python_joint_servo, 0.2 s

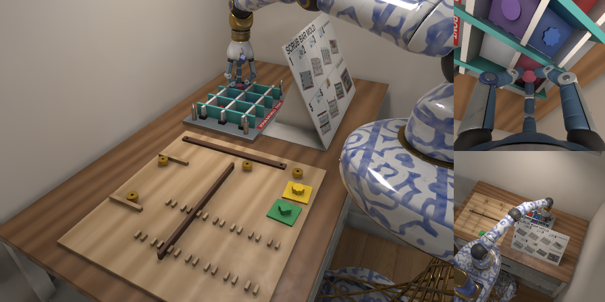R joints 17 73 -26 42 28 70 -38, 635 -277 62, 0 3 -100, 100 2 0, 20, tips 0 -19 146, 16 9 146, -15 9 146. Torso joints 575. Base. Camera 170 639 522, 40 -70 -59, -87 -48 -2
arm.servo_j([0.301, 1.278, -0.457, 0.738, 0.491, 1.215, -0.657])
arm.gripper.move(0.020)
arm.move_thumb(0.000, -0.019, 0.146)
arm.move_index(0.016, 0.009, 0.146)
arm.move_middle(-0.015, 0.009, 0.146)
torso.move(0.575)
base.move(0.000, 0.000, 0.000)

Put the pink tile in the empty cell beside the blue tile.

arm.servo_j([0.301, 1.283, -0.455, 0.741, 0.492, 1.207, -0.659])
arm.gripper.move(0.005)
arm.move_thumb(0.000, -0.005, 0.139)
arm.move_index(0.000, -0.003, 0.136)
arm.move_middle(0.002, 0.000, 0.136)
